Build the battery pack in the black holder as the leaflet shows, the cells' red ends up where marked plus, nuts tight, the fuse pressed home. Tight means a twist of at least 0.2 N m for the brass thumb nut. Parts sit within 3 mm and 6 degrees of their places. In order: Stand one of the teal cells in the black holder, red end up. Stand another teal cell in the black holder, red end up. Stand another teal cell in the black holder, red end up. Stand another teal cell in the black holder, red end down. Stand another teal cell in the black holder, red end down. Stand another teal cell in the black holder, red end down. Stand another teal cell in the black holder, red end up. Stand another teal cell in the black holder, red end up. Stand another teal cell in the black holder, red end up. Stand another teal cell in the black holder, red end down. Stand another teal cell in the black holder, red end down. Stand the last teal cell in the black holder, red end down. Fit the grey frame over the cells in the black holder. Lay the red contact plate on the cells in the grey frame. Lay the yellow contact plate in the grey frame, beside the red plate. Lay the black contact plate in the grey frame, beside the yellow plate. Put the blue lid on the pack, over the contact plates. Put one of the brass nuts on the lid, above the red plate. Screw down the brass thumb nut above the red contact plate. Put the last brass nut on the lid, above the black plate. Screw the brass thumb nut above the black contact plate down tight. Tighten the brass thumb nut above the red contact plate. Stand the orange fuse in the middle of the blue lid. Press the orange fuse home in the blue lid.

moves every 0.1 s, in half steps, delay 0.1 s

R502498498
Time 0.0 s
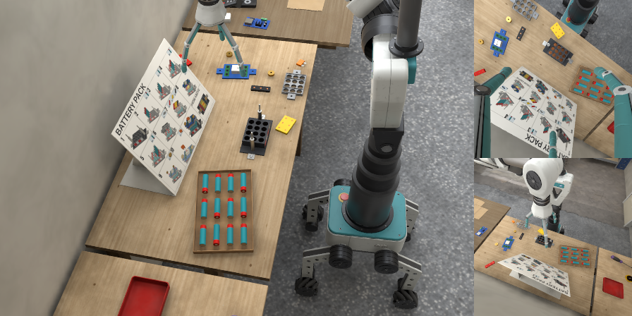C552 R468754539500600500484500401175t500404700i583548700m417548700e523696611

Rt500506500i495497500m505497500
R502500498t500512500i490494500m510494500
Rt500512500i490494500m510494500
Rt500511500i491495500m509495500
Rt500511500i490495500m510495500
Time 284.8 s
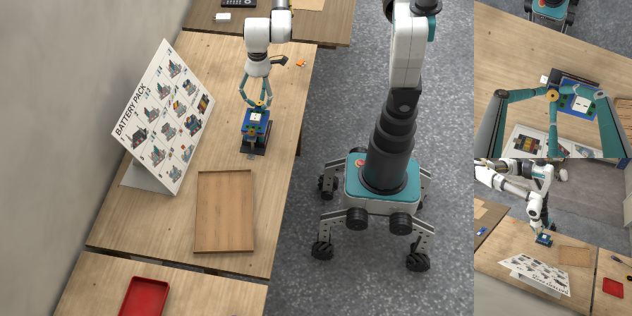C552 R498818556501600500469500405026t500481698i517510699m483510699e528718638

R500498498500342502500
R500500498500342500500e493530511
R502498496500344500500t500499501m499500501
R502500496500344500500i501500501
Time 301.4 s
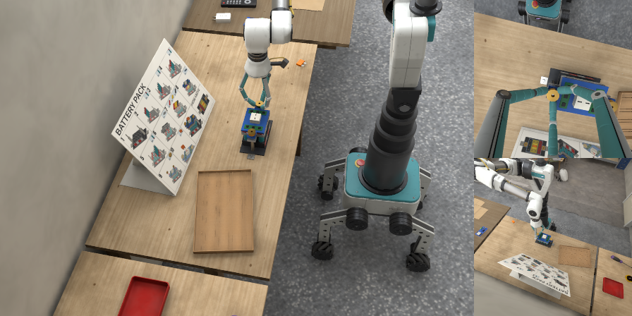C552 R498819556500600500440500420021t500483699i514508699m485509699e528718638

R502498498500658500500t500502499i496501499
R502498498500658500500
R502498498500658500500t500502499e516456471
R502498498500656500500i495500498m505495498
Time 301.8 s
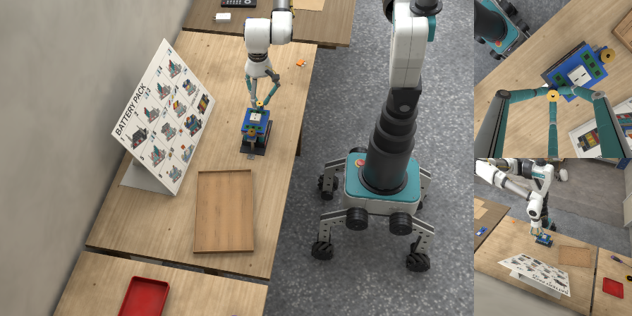C552 R498819556500600500400500495022t500483699i514508699m485509699e530711635

R502498498500656500500t500503499
R502498498500658500500e521454462
R502496498500650500500t500502500m505495498
R502496498500634500500
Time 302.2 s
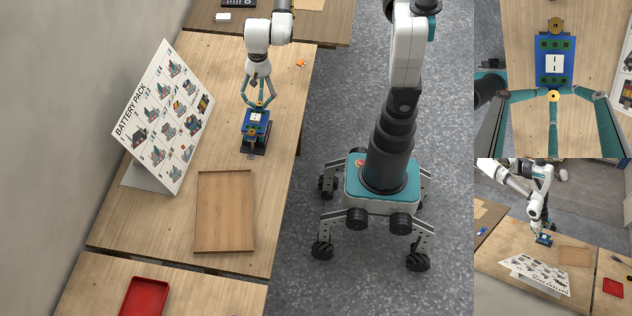C552 R498819556500600500432500574021t500483699i515509699m485509699e533704629

R502496498500602500500i494499499e517468465
R502498498500562500500
hold
hold
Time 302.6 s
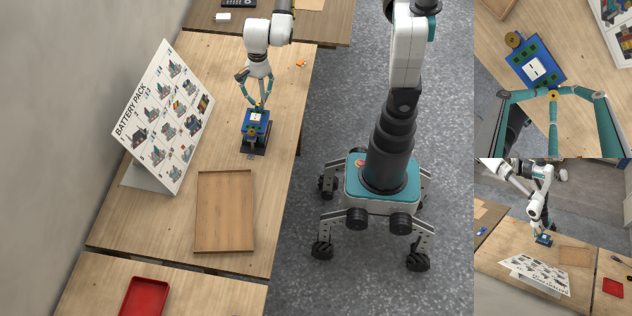C552 R497819556500600500480500598022t500483699i515509699m485509699e537698624

Rm506494498
hold
Ri496500499m504496499
R504498498502498500500t500501500i498500500m501499500
R504498498502490500500t500499500i501500500m499500500
R504498498502468500500t500498500i501501500m499501500
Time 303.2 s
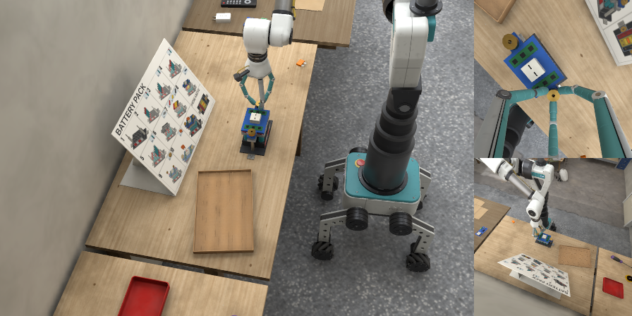C552 R497819556500600500482500598022t500483699i515509700m485509699e537697623

R502498498500440500500t500498500i501501500m498501500
R502498498500404500500t500498500i501501500m498501500
R502498498500378500500m499500500e477544540
R502498500500360500500t500499500
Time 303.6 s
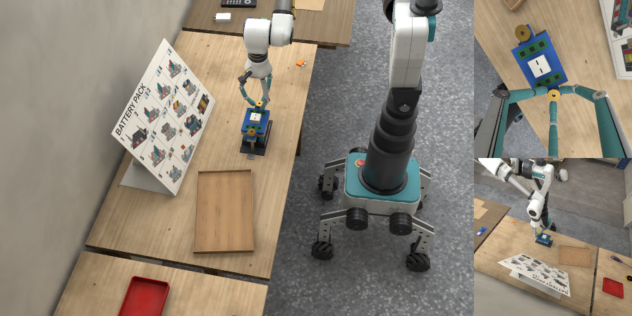C552 R498818556500600500455500589027t500481699i517510700m483511700e535700626

R502498500500354500500t500499500e479548540
R502498498500350500500
R500498498500350500500e482546533
R500498498500348500500m499500500
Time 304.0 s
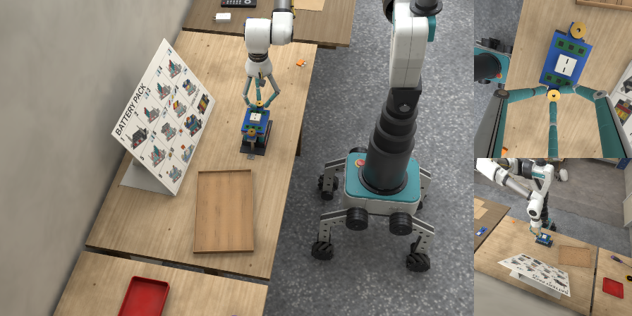C552 R498818556500600500405500530028t500480699i517510700m483510700e532708632

R500498498500348500500e486542527
R502500498500348500500
R502500498500348500500e487540519
R502498498500348500500
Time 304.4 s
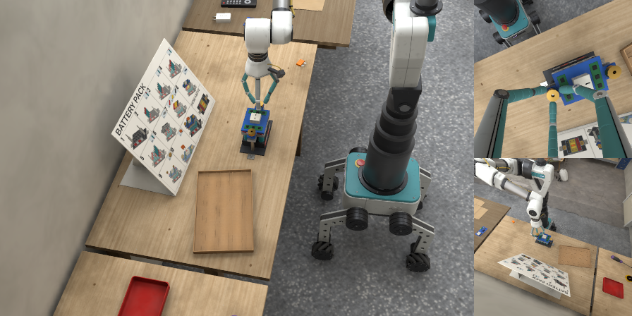C552 R498818556500600500414500448029t500479699i517510700m482510700e529715637

R502498498500348500500
R500498498500350500500e491536515
R500498500500350500500
R500498498500348500500
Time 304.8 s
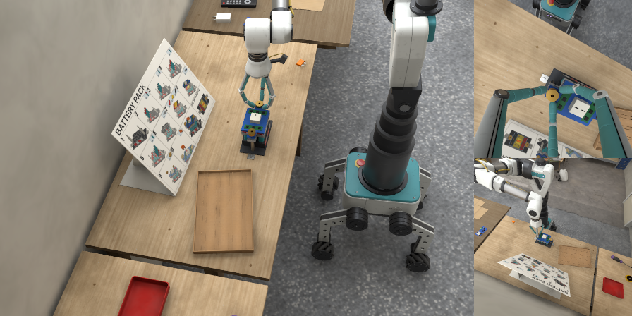C552 R498818556500600499482499402029t500479699i517510700m482510700e527721640

R502498498500348500500e493532509
R502500498500348500500
R502498496500348502500e494526506
R502498496500348502500
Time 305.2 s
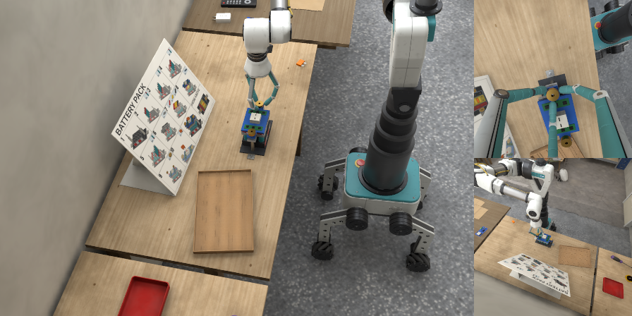C552 R498818556501600500562499422029t500479699i517510700m482510700e526726641

R502498498500348502500e494526502
R502498498500348500500
R502500498500348500500e496522504
R502498496500350500500
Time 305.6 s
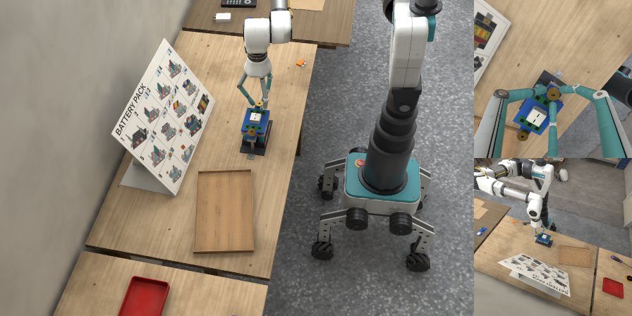C552 R498818556500600500600500495029t500479699i517510700m482510700e525731642

R502498498500352500500
R502498498500362500500e496522502
R502498498500380500500
R502498498500418500500
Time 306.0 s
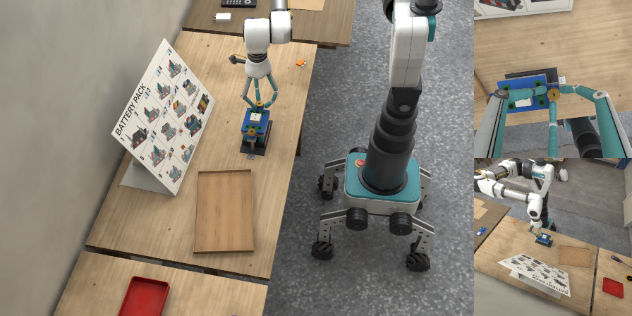C552 R498818556501600500571499570029t500479699i518510700m482510700e525734642

hold
hold
hold
hold
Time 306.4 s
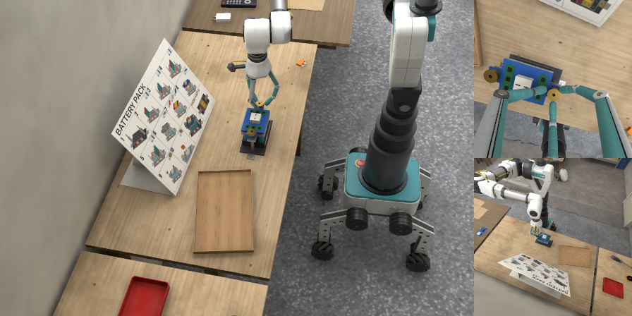C552 R498818556501600500542499591029t500479699i518510700m482510700e524736643

hold
R500498498500502502500t500505500i495497500m505498500
R500498498500508502500
R500498498500532502500t500505500i495497500m505497500
R502498498500560502500t500503499i495497498m504497499e502488500
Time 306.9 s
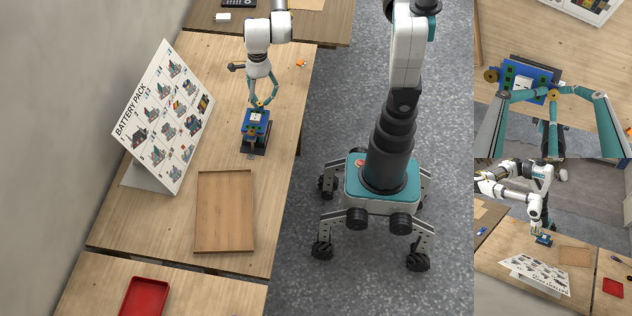C552 R497818556500600500542500591024t500482699i516509700m484509700e524736643

R502500498500594500500t500509496i486492494m512492495
R502500498500620500500t500516494i478488490m520487491
R500498498500638500500t500518494i476487490m522486490e504480500
R502498498500646500500t500517494i476489490
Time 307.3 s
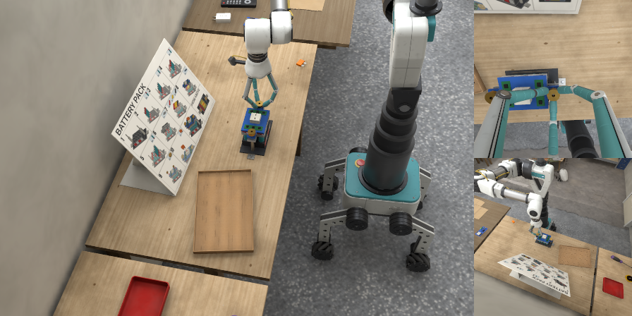C552 R497819556500600500578500563020t500484699i515507700m486509699e525734642

R502496498500648500500i475490490
R502498498500648500500i475491490m520484490e504480496
R502496498500648500500
R502496498500644500500e506472494
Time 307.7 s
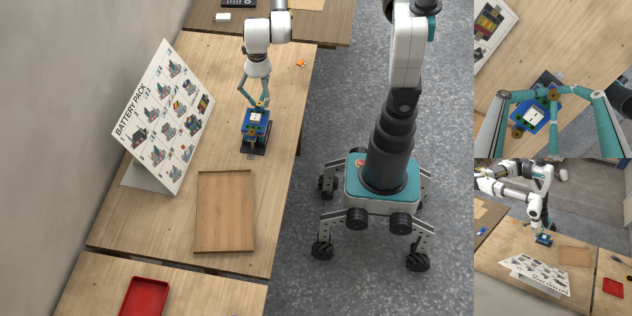C552 R497819556500600500599500487019t500485698i515506699m487509699e525731642

R502496498500626500500
R502496498500604500500
R502496496500586500500i474492490
R502496496500578500500
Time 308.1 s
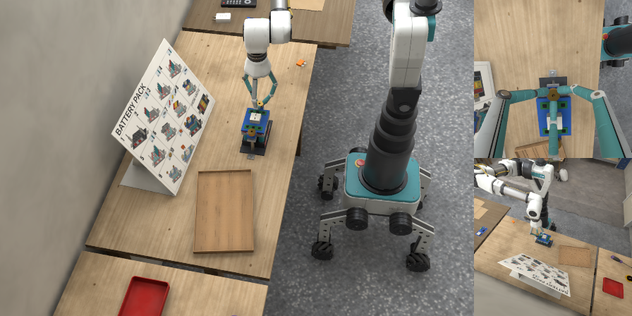C552 R497819556500600500565500424019t500485698i515507699m487509699e526727641

R502496496500574500500e504484494
R502496496500574500500
R502496496500574500500
R502496496500574500500i474493490m520483490
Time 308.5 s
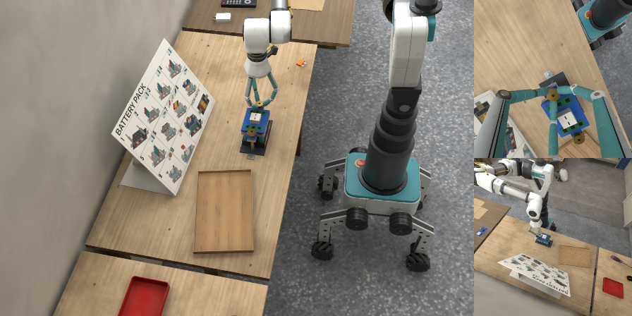C552 R497819556501600500527500404019t500485698i514507699m487509699e527724640

R502496496500574500500
R502496496500574500500e504484494
R500496496500574500500
R500496498500574500500i474494490
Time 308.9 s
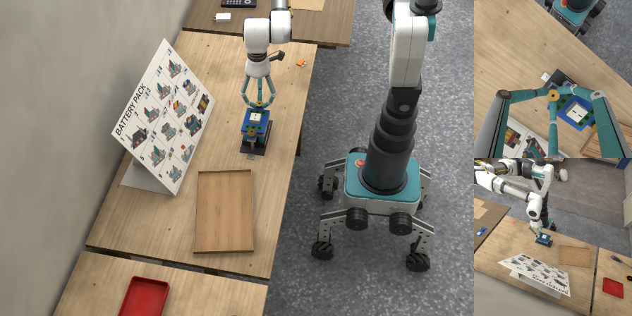C552 R498819556501600500486500401019t500485698i514507699m486508699e527722640

R500496498500574500500
R500496498500574500500e506482496
R500496498500574500500
R500496498500574502500i473495490m520483490
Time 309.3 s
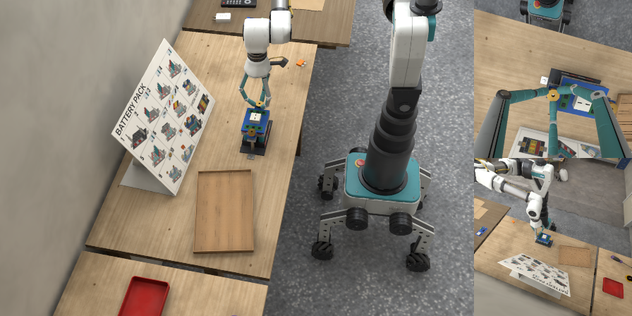C552 R498819556501600499448500415019t500485698i514507699m486509699e528720639

R502496496500574502500
R502496496500574500500e505482492
R500496498500574500500
R500496498500570500500t500516495i472497490m519481490
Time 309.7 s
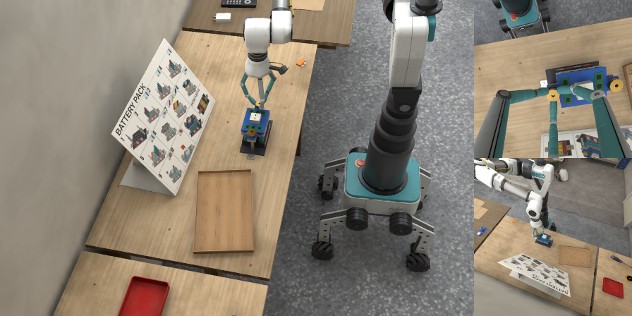C552 R498819556500600499418500443019t500485698i514506699m487509699e529716638

R500496498500558500500
R500496498500544500500
R500496498500534500500i471499490m518479490
R500496498500528500500e504490496
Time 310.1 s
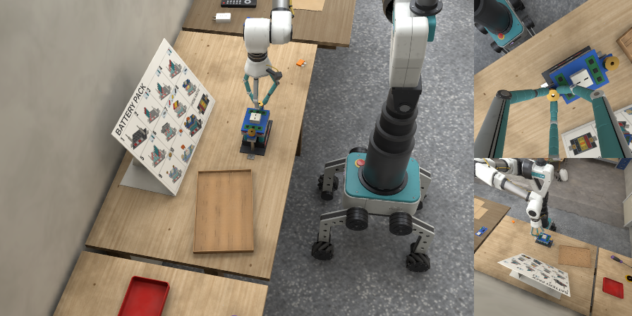C552 R498819556500600499404500474019t500485698i514506699m487510699e529714636

R500496498500526500500
R500496498502526500500i471501490m518478490
R500496498502526500500
R500496500500526502500
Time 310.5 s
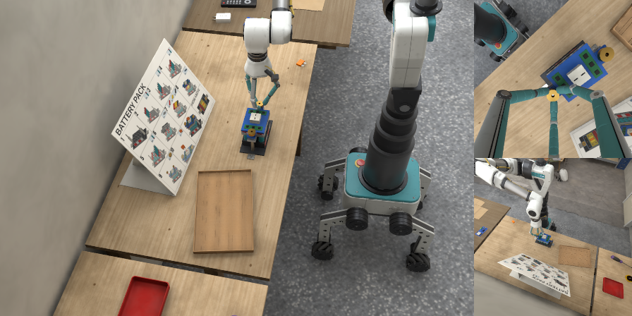C552 R498819556500600499401500488019t500485698i514506699m487510699e530712635

R500496500500524502500m517477490
R500496500500524502500
R500496500500526500500
R500496500500526500500
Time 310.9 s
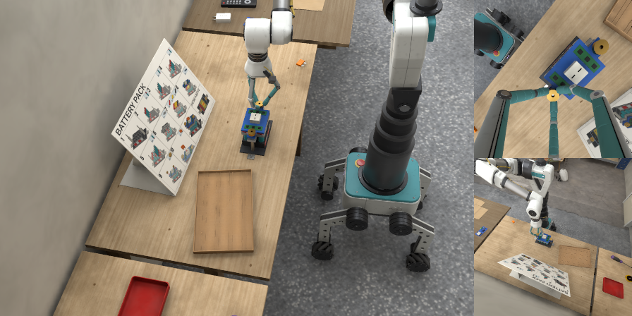C552 R498819556500600499400500502019t500485698i514505699m487510699e530711635

R500496500500526500500m517476489
R502496500500526500500
R502496500500526500500e503490492
R502496500502526500500m516474489
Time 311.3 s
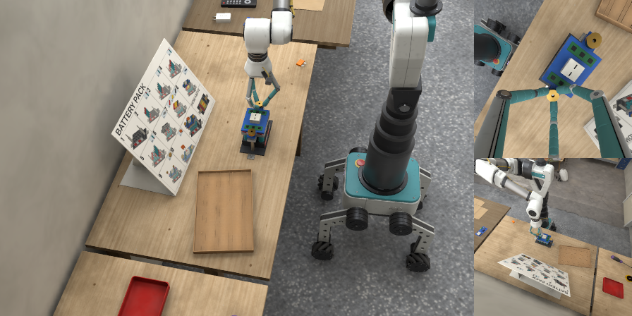C552 R498819556500600499401500516019t500485698i514505699m486510699e531710635

R502496500502526500500
R502496500500526500500
R502496500500526500500
R502498498500496500500
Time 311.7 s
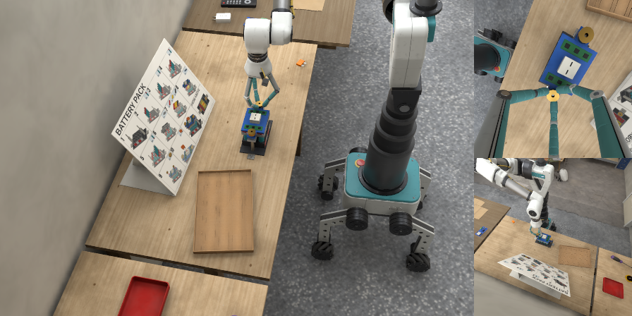C552 R498819556500600500404500529019t500485698i514505699m486510699e531708633

hold
hold
hold
hold
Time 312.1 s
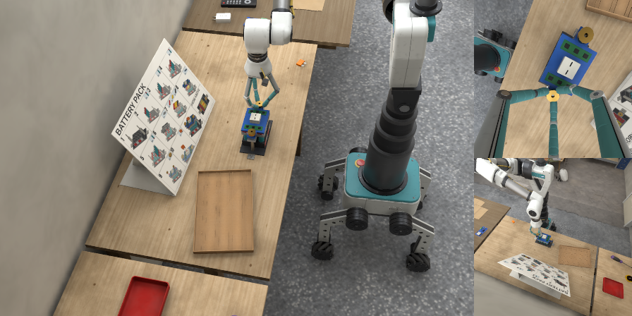C552 R498819556500600499404500527019t500485698i513505699m486510699e531709633

Rt500510497i484497495m513486494
Rt500502499i496500499m503496499
Rt500499500i500501500m499500500
Rt500499500i501502500m498500500
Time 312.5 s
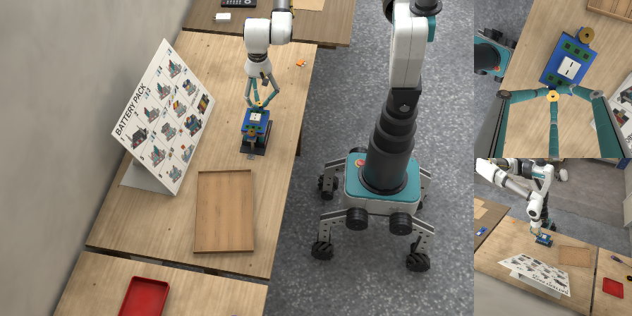C552 R498819556500600499404500527020t500485699i515505699m486511699e531709633

Rt500498500i501502500m498500500
Rt500498500i501502500m498500500
Rt500495500i505505500m496501500
Ri504505500
Rt500497501m498500500
